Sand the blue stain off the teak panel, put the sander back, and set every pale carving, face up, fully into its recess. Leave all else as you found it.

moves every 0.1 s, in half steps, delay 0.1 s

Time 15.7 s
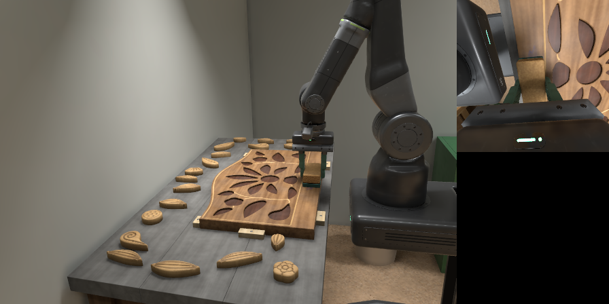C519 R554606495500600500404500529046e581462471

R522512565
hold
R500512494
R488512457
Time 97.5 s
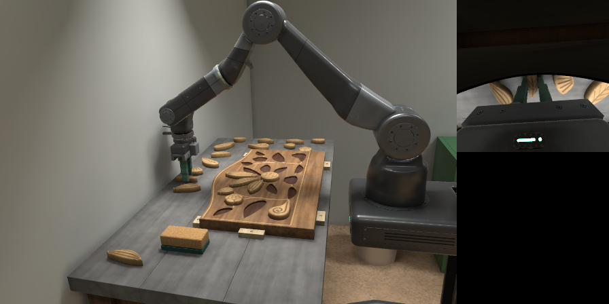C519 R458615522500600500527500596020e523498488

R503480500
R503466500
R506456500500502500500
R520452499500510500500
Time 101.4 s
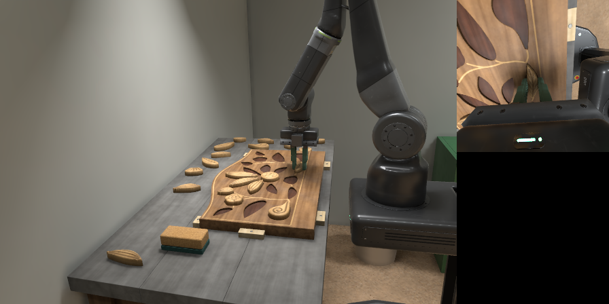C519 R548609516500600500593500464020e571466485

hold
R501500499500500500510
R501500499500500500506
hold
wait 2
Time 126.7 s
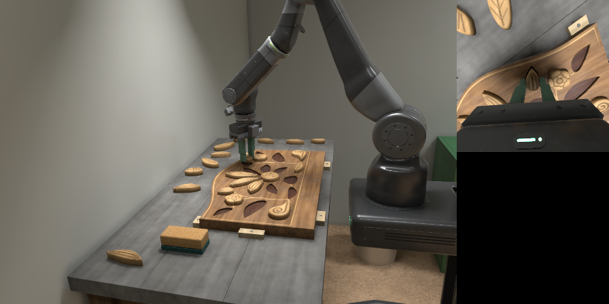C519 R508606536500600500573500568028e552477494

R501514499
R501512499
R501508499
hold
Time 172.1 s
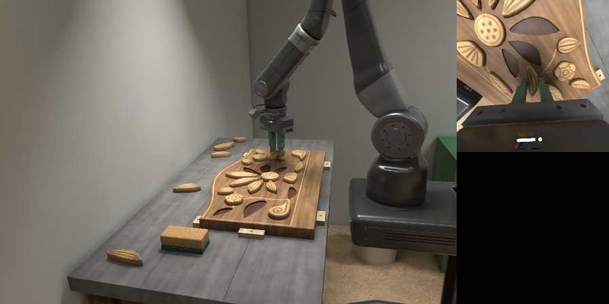C519 R533602528500600501436499577024e568467487

R499512453500480500500
R499510477
R500506492499498501500
hold
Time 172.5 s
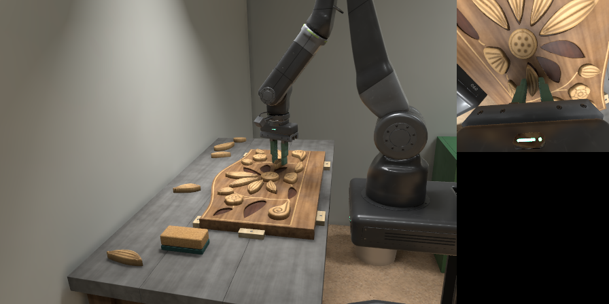C519 R533604517500600501424500565024e568467482

R500500500
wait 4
R500500500
hold
hold
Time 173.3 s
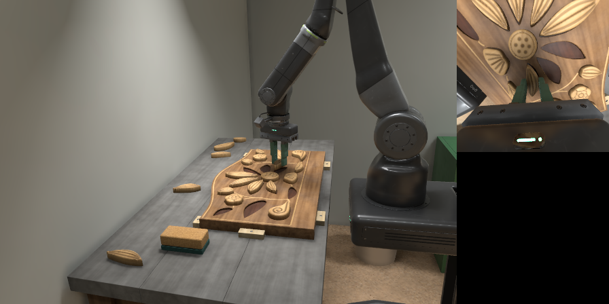C519 R533604517500600500424500565024e568467483

hold
R501502501
R501506501500498500500
R501512499
R501516499
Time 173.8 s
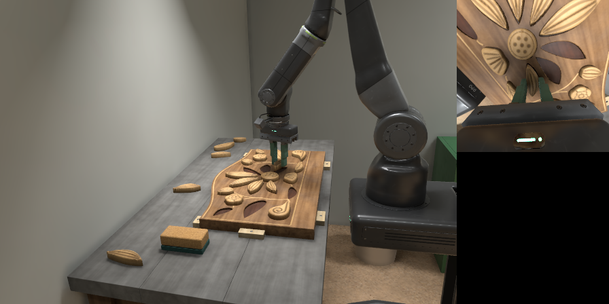C519 R533605517500600500424500565024e567467483

R501516499
R503514500
R501512499
R500510500
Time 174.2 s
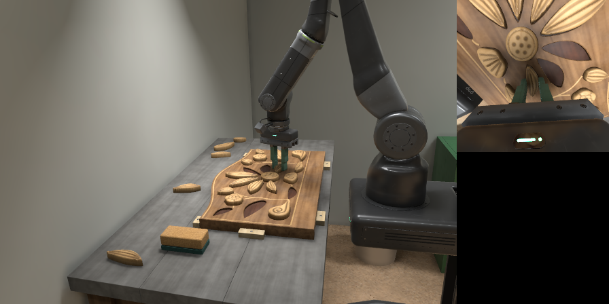C519 R533609517500600500424500565024e564469485

hold
hold
hold
R500500500
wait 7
R501500499500500500510
R501500499500500500506
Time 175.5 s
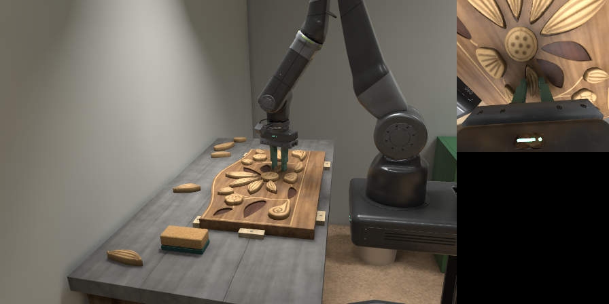C519 R533609517500600500424500565024e563469485

hold
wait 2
R500498500
hold
R501496499
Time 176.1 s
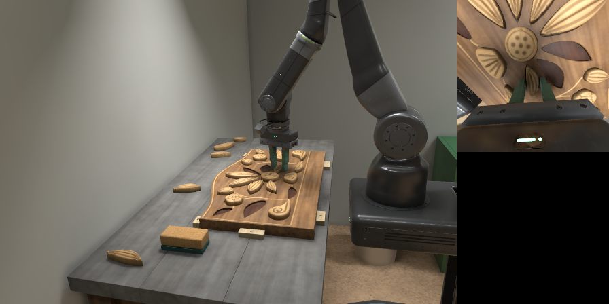C519 R533609517500600500424500565030e563469485

R501490499
R496480499500502500500
R484474497500506500518
R464474492500514500500
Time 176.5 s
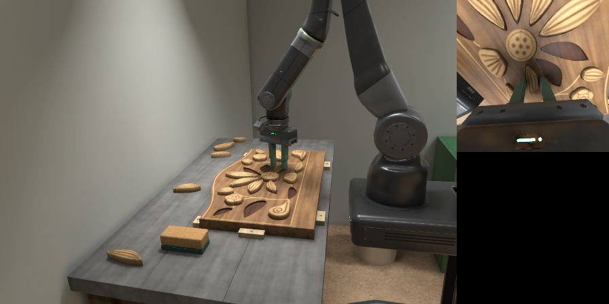C519 R532606517500600500425500566030e565468484

R440480489500522500500
R414490484500530500500
R397496480500536500500
R388498477500538500500
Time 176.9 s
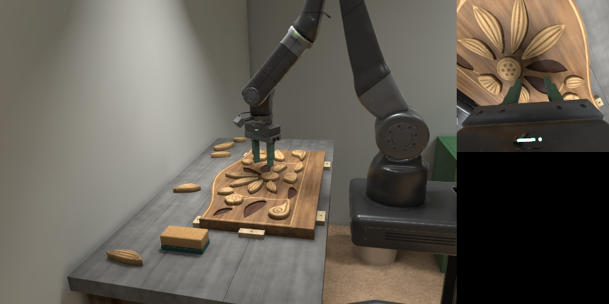C519 R517603514500600500438500578048e562469482

R386498477500540500500
R384500479499542501500
R384500479500542503500
R386500477501540501500
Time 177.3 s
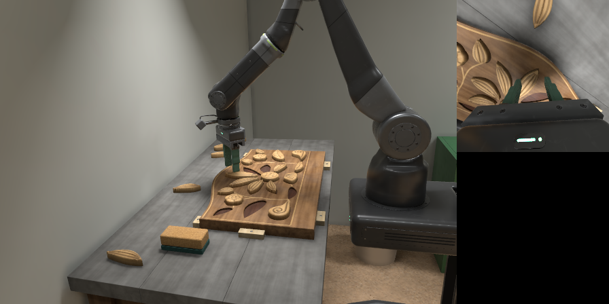C519 R492603509501600500464500593048e549475480

R388500477500538500500
R397502480499536501500
R411504484500532503500
R436508488500524503500
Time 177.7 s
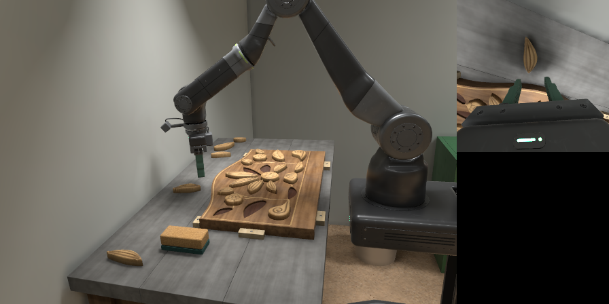C519 R469603505501600500491500600048e535484478

R460510493499516501500
R481508497
R496504499
R501502499
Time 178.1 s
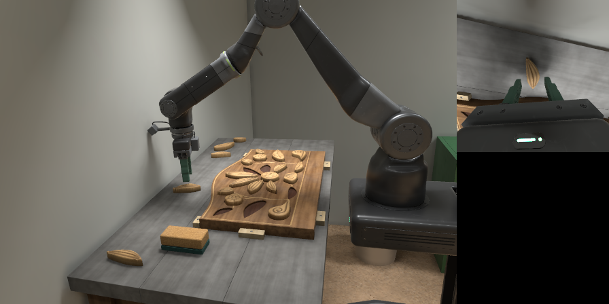C519 R461605503500600500501500600048e529489477

hold
hold
hold
R501506501
R501518501
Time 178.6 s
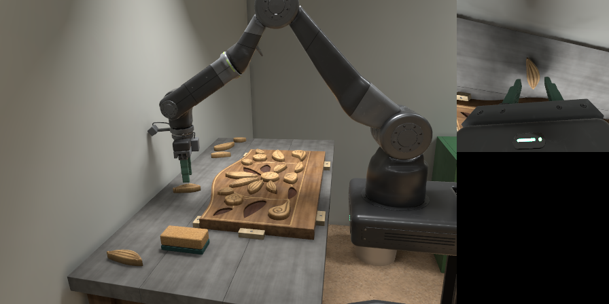C519 R461606503500600500501500600048e529489477

R503530500500498500500
R503534500
R503530500
R501522501501500501474
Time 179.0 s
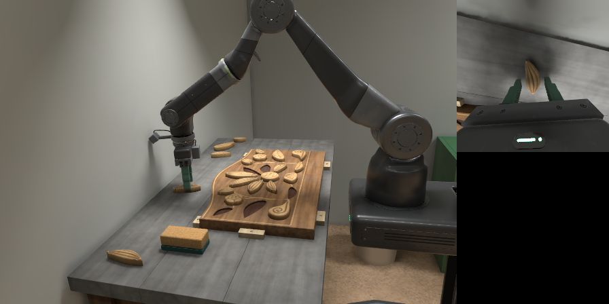C519 R461612503500600500500500600048e526492478

R501510501
R501504499
R501500499
hold
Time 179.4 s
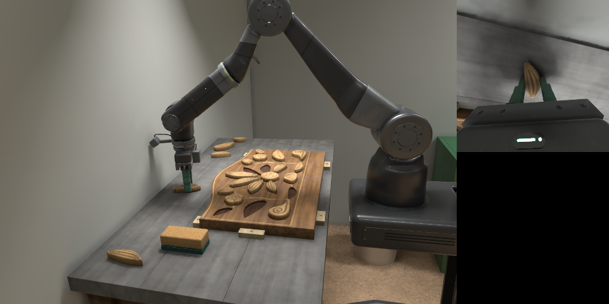C519 R461615503500600500500500600031e525494478

hold
R503498500
R503490500
R503480500
R501466501
R504456501500498500500
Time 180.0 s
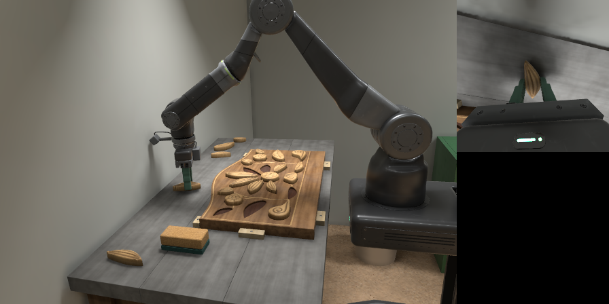C519 R461612503500600500500500600031e526492478

R517452505500490500500
R533456508500478500500
R557468517499462499500
R578480525499448499500
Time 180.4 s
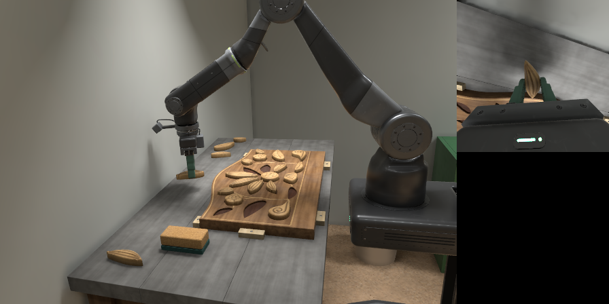C519 R466603505500600500488500599031e532487478

R595490529500438500500
R606496532500432500500
R611498533501428499500
R611498533501428499500
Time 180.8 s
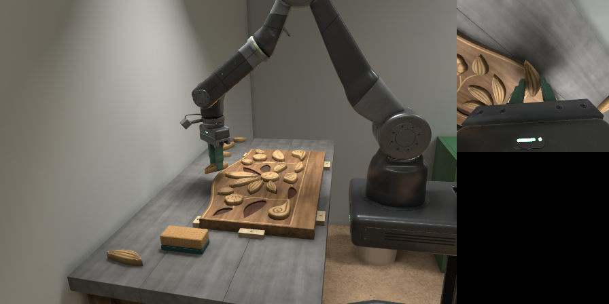C519 R486601511500600500445500583031e543478480

R609498532501428499500
R606500532500428500500
R599502531500432500500
R588504525501442499500
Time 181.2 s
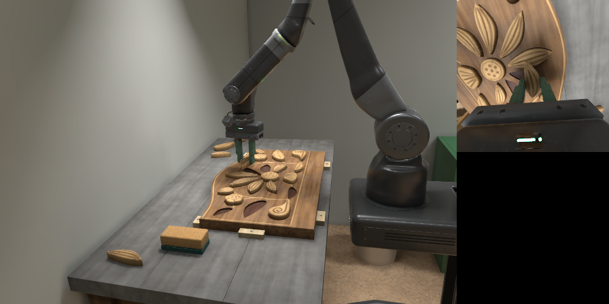C519 R509602518499600500410500543031e556472483

R565508518501456499500
R542512511501472499500
R522510506500486500500
R510506501
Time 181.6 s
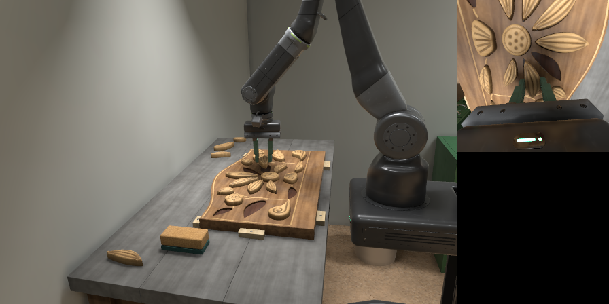C519 R521604522500600500401500516031e561470485

R503504500
hold
hold
hold
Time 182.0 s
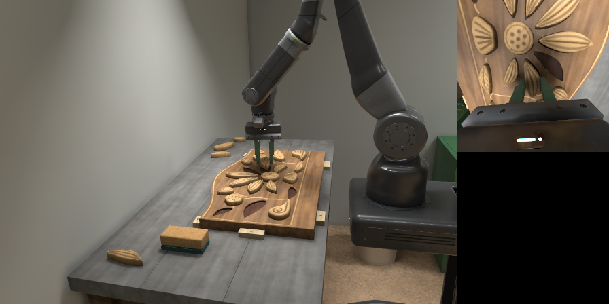C519 R522604522500600500401500515031e561470486

R501502499
R501506499500498500500
R501510499
R501514499
R501516499
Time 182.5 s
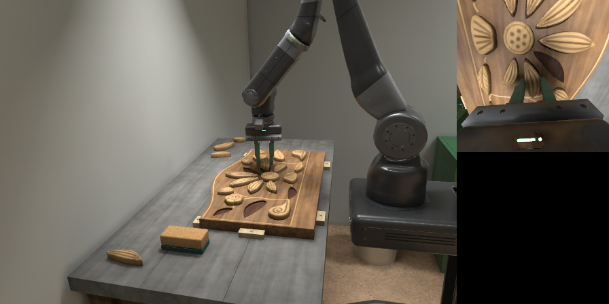C519 R522606522500600500401500515031e560471487

R501514499
R501512499
R500508500
hold
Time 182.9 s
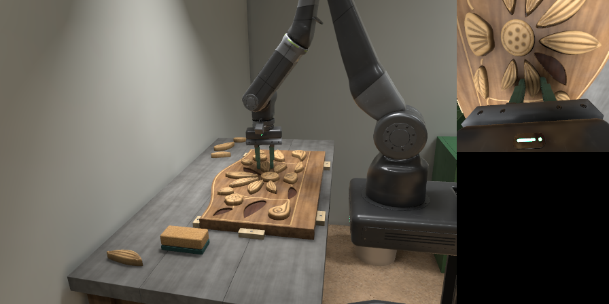C519 R522609522500600500401500515031e557472488

hold
hold
R500500500
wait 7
R501500499500500500510
R501500499500500500506
hold
hold
hold
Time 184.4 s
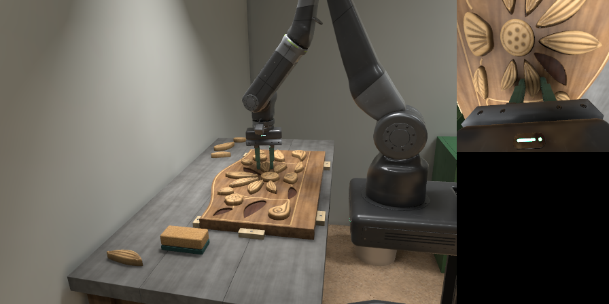C519 R522609522500600500401500515031e557472488

hold
R500498500
R500494500
R500488500
R499480504500504500500
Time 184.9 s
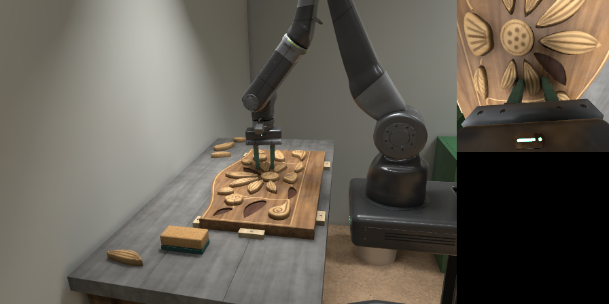C519 R522609522500600500401500515037e557472488

R492474515500512500500
R478474534500526500500
R462480557500540500500
R446488581500556500500
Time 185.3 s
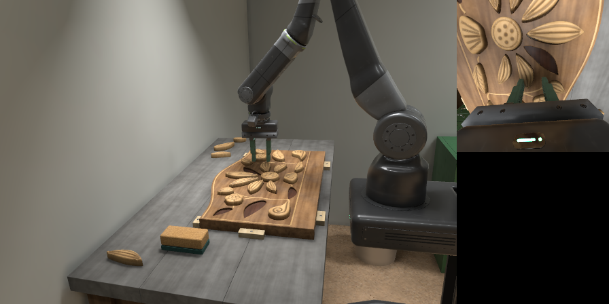C519 R518603527500600500404500528037e559471488

R434496597500568500500
R429498605501574499500
R429500608503576500500
R427498607501576501500
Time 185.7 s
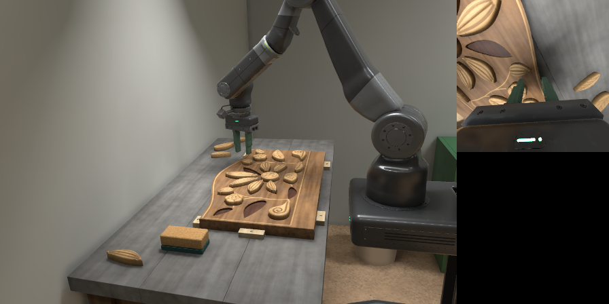C519 R504603549501600500430501571037e551478499

R429500605501574501500
R435502598501570501500
R443504583501560501500
R459506560501544501500
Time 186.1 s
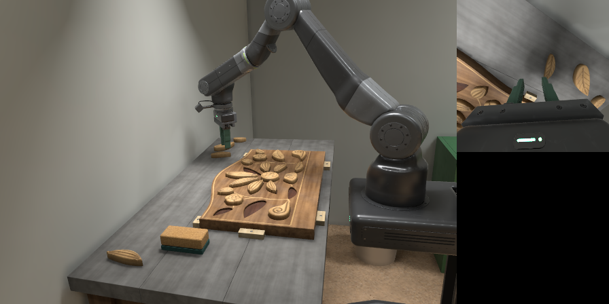C519 R489603571500600500476500597037e541491511

R475510537501528501500
R488508516501514501500
R496504504
hold
